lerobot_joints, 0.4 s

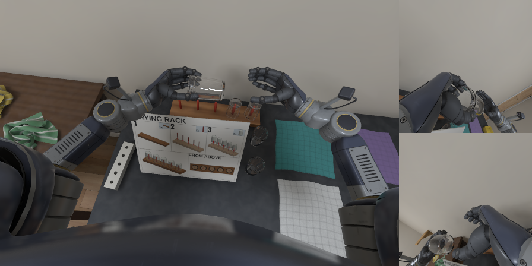R joints 93 41 -100 105 123 -40 6, 447 -114 403, -2 100 -5, 100 2 2, 78, tips 15 0 124, 21 93 126, 4 93 126, -12 94 121, -27 92 108. L joints 89 46 -113 113 131 -20 1, 425 52 411, 0 -100 0, -100 0 0, 54, tips 15 -11 124, 21 -78 126, 4 -81 125, -12 -76 121, -28 -90 109. Torso joints 761. Base. Head 6 64. Camera 92 6 801, 43 4 -90, 10 -99 0
{"right_j1.pos": 92.5, "right_j2.pos": 41.5, "right_j3.pos": -100.0, "right_j4.pos": 104.6, "right_j5.pos": 123.0, "right_j6.pos": -39.9, "right_j7.pos": 6.1, "right_grip.pos": 81, "right_thumb_x.pos": 15.2, "right_thumb_y.pos": 0.1, "right_thumb_z.pos": 124.4, "right_index_x.pos": 21.2, "right_index_y.pos": 93.1, "right_index_z.pos": 125.6, "right_middle_x.pos": 4.1, "right_middle_y.pos": 93.1, "right_middle_z.pos": 125.6, "right_ring_x.pos": -12.2, "right_ring_y.pos": 93.7, "right_ring_z.pos": 121.3, "right_little_x.pos": -27.1, "right_little_y.pos": 92.3, "right_little_z.pos": 108.0, "left_j1.pos": 88.7, "left_j2.pos": 46.3, "left_j3.pos": -112.7, "left_j4.pos": 112.5, "left_j5.pos": 130.8, "left_j6.pos": -20.3, "left_j7.pos": 0.9, "left_grip.pos": 56, "left_thumb_x.pos": 15.1, "left_thumb_y.pos": -11.0, "left_thumb_z.pos": 124.4, "left_index_x.pos": 20.8, "left_index_y.pos": -78.1, "left_index_z.pos": 125.5, "left_middle_x.pos": 4.2, "left_middle_y.pos": -81.5, "left_middle_z.pos": 125.1, "left_ring_x.pos": -12.3, "left_ring_y.pos": -75.7, "left_ring_z.pos": 121.1, "left_little_x.pos": -27.7, "left_little_y.pos": -90.1, "left_little_z.pos": 108.9, "t1.pos": 761.2, "forward.pos": 0.0, "left.pos": 0.0, "turn_left.pos": 0.0, "pan.pos": 5.8, "tilt.pos": 64.2}

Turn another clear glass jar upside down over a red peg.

{"right_j1.pos": 95.4, "right_j2.pos": 40.1, "right_j3.pos": -102.2, "right_j4.pos": 105.5, "right_j5.pos": 123.5, "right_j6.pos": -39.8, "right_j7.pos": 6.5, "right_grip.pos": 81, "right_thumb_x.pos": 15.2, "right_thumb_y.pos": 0.0, "right_thumb_z.pos": 124.4, "right_index_x.pos": 21.2, "right_index_y.pos": 93.2, "right_index_z.pos": 125.6, "right_middle_x.pos": 4.1, "right_middle_y.pos": 93.3, "right_middle_z.pos": 125.6, "right_ring_x.pos": -12.1, "right_ring_y.pos": 93.9, "right_ring_z.pos": 121.3, "right_little_x.pos": -27.7, "right_little_y.pos": 95.0, "right_little_z.pos": 106.8, "left_j1.pos": 81.8, "left_j2.pos": 46.1, "left_j3.pos": -110.1, "left_j4.pos": 111.0, "left_j5.pos": 129.5, "left_j6.pos": -15.7, "left_j7.pos": 3.2, "left_grip.pos": 41, "left_thumb_x.pos": 16.2, "left_thumb_y.pos": -32.2, "left_thumb_z.pos": 121.5, "left_index_x.pos": 20.7, "left_index_y.pos": -66.8, "left_index_z.pos": 123.3, "left_middle_x.pos": 4.5, "left_middle_y.pos": -74.0, "left_middle_z.pos": 124.0, "left_ring_x.pos": -11.9, "left_ring_y.pos": -72.4, "left_ring_z.pos": 120.6, "left_little_x.pos": -27.6, "left_little_y.pos": -90.3, "left_little_z.pos": 109.0, "t1.pos": 761.3, "forward.pos": 0.0, "left.pos": 0.0, "turn_left.pos": 0.0, "pan.pos": 5.8, "tilt.pos": 64.1}
